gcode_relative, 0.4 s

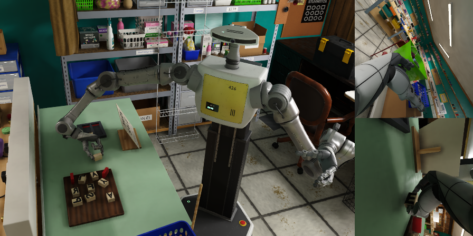R 376 -576 31, 30 64 -71, -89 46 3, 22, tips 14 23 134, 16 76 135, 7 47 74, -11 44 66. L 485 437 468, 74 -67 12, -67 -70 24, 104, tips 9 10 133, 25 -112 135, 6 -113 135, -11 -113 131. Base. Camera 1507 389 1199, -77 -35 -53, -44 90 6

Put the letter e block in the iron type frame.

T1 G91 G1 X3.3 Y0.9 Z35.5 A-9.5 B4.5 C-0.4 S7.7
T1 M100 (thumb) 0.2 1.0 0.3
T1 M100 (middle) 0.0 0.6 -3.8
T1 M100 (ring) 0.0 1.2 -3.7
